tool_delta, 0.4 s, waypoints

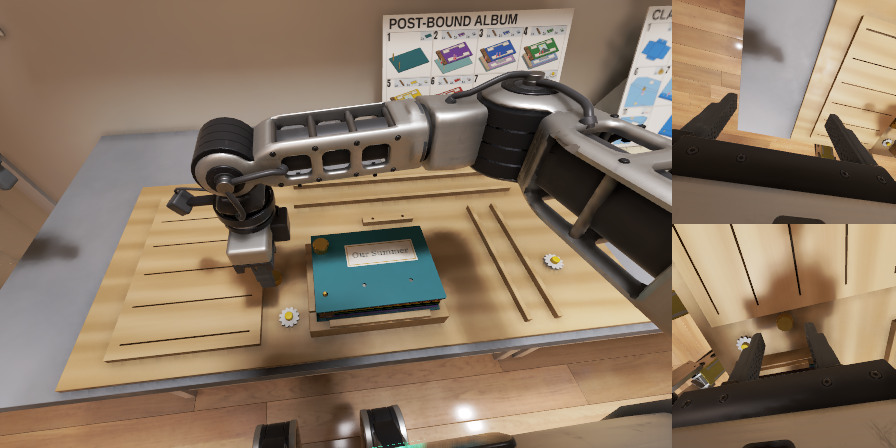R -107 393 230, 0 100 1, -11 0 99, 50. L -480 249 262, 0 100 0, 99 0 11, 110. Base. Head -7 52. Camera 464, 0 79 62, 100 0 0

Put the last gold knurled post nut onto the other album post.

R499501543500500500500 L500500500 B500500500
